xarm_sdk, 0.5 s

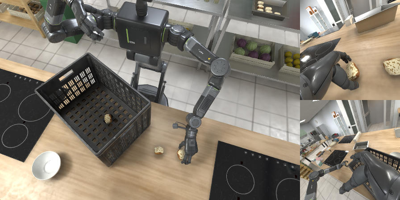R 325 -45 594, -22 83 -52, 97 22 -5, 96, tips 15 -12 123, 21 106 124, 4 106 125, -13 107 122, -28 104 102. L 588 443 27, 26 -17 -95, -88 -44 -17, 75, tips 15 -1 124, 24 -91 125, 6 -92 125, -10 -40 66, -21 -39 60. Camera 892 339 1134, -46 -14 -87, -31 95 1
right.set_servo_cartesian([325.0, -44.5, 593.9, -174.1, -58.5, 97.9])
right.set_gripper_position(850)
right.move_thumb(14.9, -12.0, 123.1)
right.move_index(21.1, 105.6, 124.2)
right.move_middle(3.9, 106.3, 125.3)
right.move_ring(-12.5, 106.7, 121.6)
right.move_little(-28.1, 104.3, 102.2)
left.set_servo_cartesian([587.6, 443.2, 26.7, -170.1, -15.5, -66.0])
left.set_gripper_position(667)
left.move_thumb(14.6, -1.4, 124.4)
left.move_index(23.7, -91.2, 125.1)
left.move_middle(6.3, -92.1, 125.3)
left.move_ring(-9.8, -40.1, 65.7)
left.move_little(-20.9, -38.9, 59.8)

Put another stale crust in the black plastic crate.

right.set_servo_cartesian([324.1, -44.9, 594.1, -174.4, -58.6, 98.1])
left.set_servo_cartesian([587.2, 442.8, 24.7, -170.0, -15.4, -65.9])
left.set_gripper_position(342)
left.move_thumb(15.6, -12.2, 124.5)
left.move_index(23.4, -78.6, 125.3)
left.move_middle(6.2, -77.3, 125.5)
left.move_ring(-9.9, -40.2, 65.5)
left.move_little(-21.2, -39.2, 59.5)
